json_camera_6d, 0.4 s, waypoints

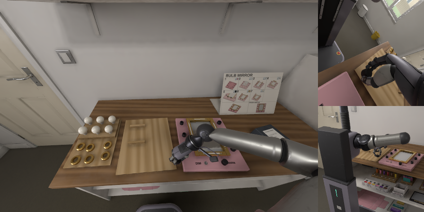R 92 259 504, -1 73 68, -95 20 -22, 22, tips 13 21 104, 20 54 106, 5 55 106, -8 34 54. Base. Head -3 43. Camera 600, 0 -73 -68
{"arm": {"position": [0.092, 0.259, 0.504], "rotation": [0.297, 0.656, -0.694, -0.955, 0.195, -0.224], "gripper": 0.022, "thumb": [0.013, 0.021, 0.104], "index": [0.020, 0.054, 0.106], "middle": [0.005, 0.055, 0.106], "ring": [-0.008, 0.034, 0.054]}, "base": [0.000, 0.000, 0.000], "head": [-0.050, 0.749]}

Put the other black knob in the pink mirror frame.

{"arm": {"position": [0.207, 0.254, 0.500], "rotation": [0.333, 0.639, -0.693, -0.943, 0.227, -0.244], "gripper": 0.004, "thumb": [0.014, 0.032, 0.102], "index": [0.019, 0.048, 0.104], "middle": [0.005, 0.051, 0.104], "ring": [-0.008, 0.034, 0.052]}, "base": [0.000, 0.000, 0.000], "head": [-0.049, 0.752]}
